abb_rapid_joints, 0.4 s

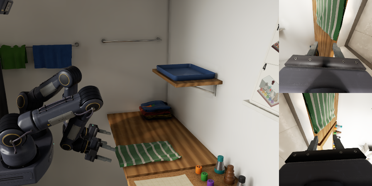R joints -5 71 14 129 -152 95 62, 470 -95 72, 91 -12 -39, 39 1 92, 51. L joints -44 74 -23 130 37 -72 -81, 468 107 71, 91 12 -39, -39 1 -92, 51. Torso joints 587. Base. Camera 356 -1278 729, 21 94 -27, 98 -22 -1
T_ROB_R: MoveAbsJ [-4.9,71.0,14.4,129.0,-152.4,94.5,61.9], vmax, fine, tool0;
T_ROB_R: g_MoveTo 50.6;
T_ROB_L: MoveAbsJ [-44.3,74.0,-23.3,130.3,37.3,-71.7,-81.4], vmax, fine, tool0;
T_ROB_L: g_MoveTo 51.2;
Set_torso [586.6];
Set_base [0.0,0.0,0.0];

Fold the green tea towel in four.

T_ROB_R: MoveAbsJ [-14.4,87.6,-0.4,119.6,-157.9,105.8,79.3], vmax, fine, tool0;
T_ROB_L: MoveAbsJ [-41.0,92.8,-21.2,120.9,39.6,-90.2,-72.9], vmax, fine, tool0;
Set_base [-0.1,0.0,0.0];
